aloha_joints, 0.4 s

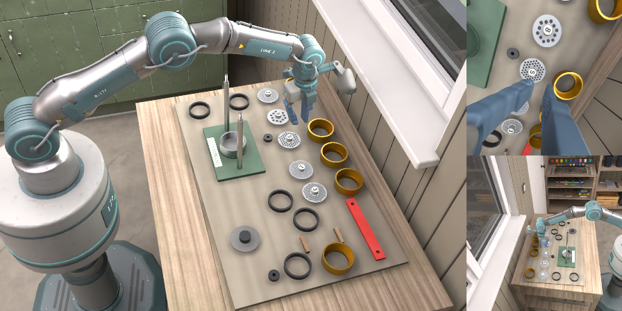R joints -15 58 56 0 62 86, 748 194 122, 6 2 -100, 95 32 7, 20. Torso joints 200. Base. Camera 492 -837 1182, 3 64 -77, 100 -4 0
[-0.262, 1.008, 0.981, 0.005, 1.081, 1.505, 0.22, 0.200, 0.000, 0.000, 0.000]

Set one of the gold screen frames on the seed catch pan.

[-0.254, 1.207, 0.703, 0.005, 1.142, 1.510, 0.22, 0.200, 0.000, 0.000, 0.000]
